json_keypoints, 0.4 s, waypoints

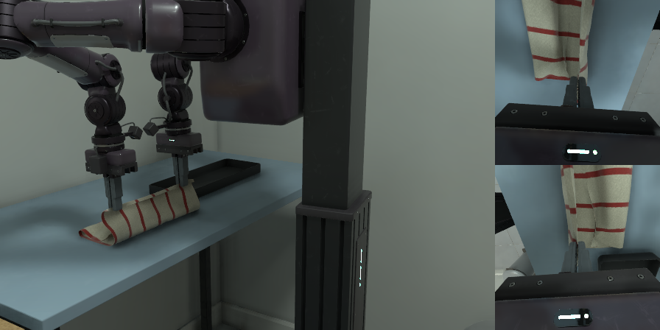R 306 -99 84, -5 1 -100, 99 -16 -5, 2. L 342 118 83, -6 1 -100, -98 17 6, 2. Base. Camera -403 1057 461, 40 -88 -24, -91 -42 -1
{"right": {"points": [311.6, -99.8, 203.7, 294.5, -97.2, 84.4, 316.5, -100.9, 83.2]}, "left": {"points": [348.9, 116.8, 203.1, 331.4, 120.2, 83.9, 353.0, 116.5, 82.7]}, "base": [0.0, 0.0, 0.000]}

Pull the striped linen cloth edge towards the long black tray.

{"right": {"points": [434.6, -121.7, 207.6, 403.0, -116.4, 91.3, 427.8, -120.5, 87.1]}, "left": {"points": [470.7, 95.4, 206.4, 441.5, 100.2, 89.6, 461.2, 96.9, 86.3]}, "base": [-0.1, 0.0, 0.000]}
